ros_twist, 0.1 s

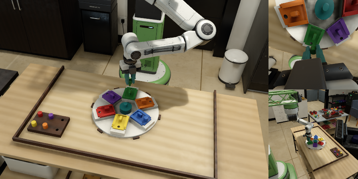R 523 10 112, 0 0 -100, 51 -86 0, 20. Base. Camera 1524 223 986, -73 -14 -67, -21 98 3

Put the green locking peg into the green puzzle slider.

twist: {linear: {x: -0.012, y: 0.010, z: -0.060}, angular: {x: -0.01, y: -0.01, z: -0.03}}
gripper: {position: 0.000}
cmd_vel: {linear: {x: 0.000, y: 0.000}, angular: {z: 0.00}}
